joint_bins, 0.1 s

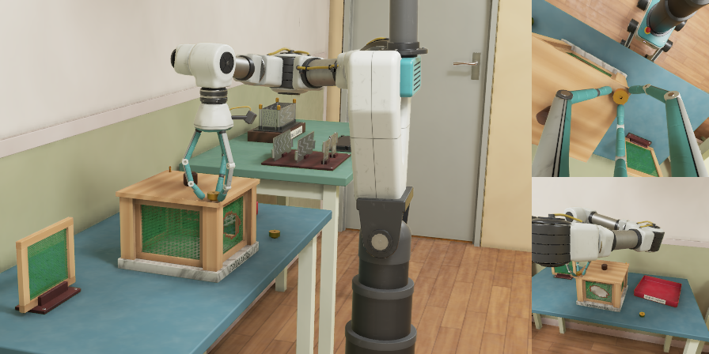R joints 82 45 -76 118 -94 99 166, 401 -115 960, 0 0 -100, 8 100 0, 38, tips 0 -26 199, 22 13 200, -21 13 200. Torso joints 354. Base. Camera -210 1549 1407, 28 -93 -22, -96 -29 2

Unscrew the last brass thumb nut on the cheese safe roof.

128 128 128 128 128 128 127 47 128 132 129 125 126 128 131 125 128 128 128 128 128
